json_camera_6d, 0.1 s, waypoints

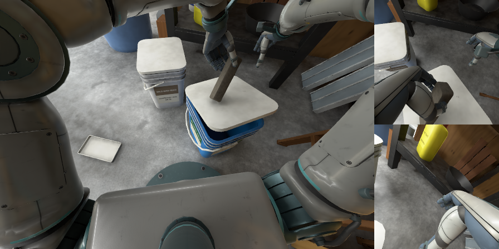R 318 -309 563, -1 47 88, 20 -86 46, 93, tips 15 -10 122, 21 103 119, 4 105 123, -13 105 119, -28 101 98. L 148 -211 429, 58 68 45, 20 41 -89, 34, tips 16 -22 122, 21 -71 123, 4 -71 123, -12 -68 120, -28 -66 108. Camera 798, 0 -47 -88
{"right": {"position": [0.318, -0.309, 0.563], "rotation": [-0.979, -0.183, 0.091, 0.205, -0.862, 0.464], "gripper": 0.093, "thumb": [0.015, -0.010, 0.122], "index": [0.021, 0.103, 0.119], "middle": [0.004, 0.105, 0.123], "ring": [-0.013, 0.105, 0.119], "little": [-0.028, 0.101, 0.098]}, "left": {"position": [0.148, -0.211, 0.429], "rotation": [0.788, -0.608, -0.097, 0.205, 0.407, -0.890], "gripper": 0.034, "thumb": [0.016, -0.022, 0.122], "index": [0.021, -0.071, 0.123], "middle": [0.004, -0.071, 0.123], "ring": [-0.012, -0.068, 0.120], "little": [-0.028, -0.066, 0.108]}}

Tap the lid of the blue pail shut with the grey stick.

{"right": {"position": [0.318, -0.309, 0.562], "rotation": [-0.979, -0.183, 0.092, 0.205, -0.862, 0.463], "gripper": 0.093, "thumb": [0.015, -0.010, 0.122], "index": [0.021, 0.103, 0.119], "middle": [0.004, 0.105, 0.123], "ring": [-0.013, 0.105, 0.119], "little": [-0.028, 0.101, 0.098]}, "left": {"position": [0.152, -0.181, 0.461], "rotation": [0.789, -0.607, -0.097, 0.205, 0.408, -0.890], "gripper": 0.020, "thumb": [0.018, -0.056, 0.108], "index": [0.020, -0.050, 0.118], "middle": [0.004, -0.057, 0.118], "ring": [-0.013, -0.066, 0.119], "little": [-0.028, -0.066, 0.108]}}
